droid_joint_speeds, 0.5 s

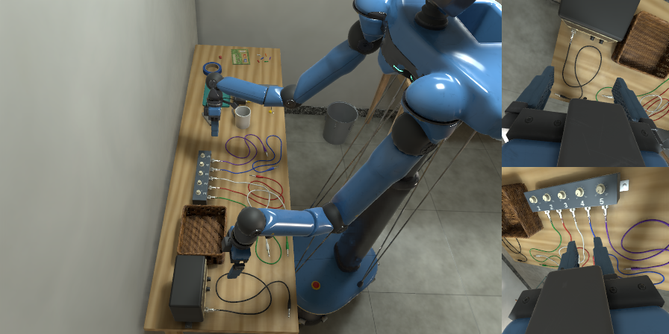R joints 19 28 69 22 -101 -11, 578 -306 215, 3 37 -93, -9 -92 -37, 27. L joints 16 18 105 3 -110 -11, 551 336 323, 24 1 -97, 5 -100 0, 94. Torso joints 845. Base. Camera 584 805 1373, -10 -61 -78, -99 10 5

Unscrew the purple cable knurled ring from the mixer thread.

[0.09, 0.02, -0.11, 0.06, 0.04, -0.10, 0.72, 0.00, 0.01, 0.02, 0.00, -0.03, 0.00, 0.00, 0.000, 0.000, 0.000, 0.000]
